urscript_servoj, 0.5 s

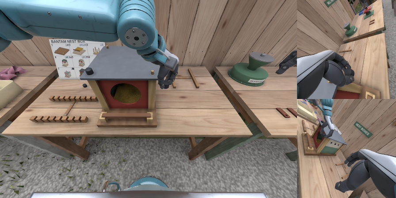R joints 69 113 -40 118 133 -58 -26, 356 -396 369, 21 15 -97, 79 55 26, 65, tips 15 7 124, 23 87 125, 6 87 125. L joints 122 16 -96 106 85 -59 55, 433 -63 294, 0 -1 -100, -74 68 -1, 21, tips 15 -29 124, 24 -65 125, 6 -64 125. Torso joints 328. Base. Head 0 48. Camera 140 0 532, 67 0 -74, 0 -100 0
servoj([1.2122, 1.9808, -0.7042, 2.0566, 2.3151, -1.0210, -0.4516]) # right
rq_move(83) # right
set_thumb([0.015, 0.007, 0.124]) # right
set_index([0.023, 0.087, 0.125]) # right
set_middle([0.006, 0.087, 0.125]) # right
servoj([2.1341, 0.2837, -1.6827, 1.8581, 1.4782, -1.0368, 0.9555]) # left
rq_move(201) # left
set_thumb([0.015, -0.029, 0.124]) # left
set_index([0.024, -0.065, 0.125]) # left
set_middle([0.006, -0.064, 0.125]) # left
set_torso([0.328])
set_base([0.000, 0.000, 0.0000])
set_head([0.0006, 0.8382])

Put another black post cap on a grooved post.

rq_move(84) # right
set_middle([0.006, 0.086, 0.125]) # right
servoj([2.1052, 0.3383, -1.6042, 1.5777, 1.6528, -1.1235, 0.5797]) # left
rq_move(240) # left
set_thumb([0.016, -0.039, 0.122]) # left
set_index([0.023, -0.060, 0.124]) # left
set_middle([0.006, -0.060, 0.124]) # left
